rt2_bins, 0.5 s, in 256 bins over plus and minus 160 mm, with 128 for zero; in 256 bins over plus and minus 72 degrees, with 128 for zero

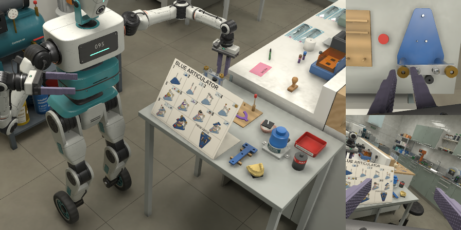R 340 -254 1248, 59 80 -7, 79 -57 23, 128. L 384 581 967, 0 1 -100, -98 -22 0, 29. Base. Camera 1530 -913 2218, -54 54 -64, 68 73 5

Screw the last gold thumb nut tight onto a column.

0 128 128 128 128 128 128 0 128 128 117 128 127 171 198 128 128 128
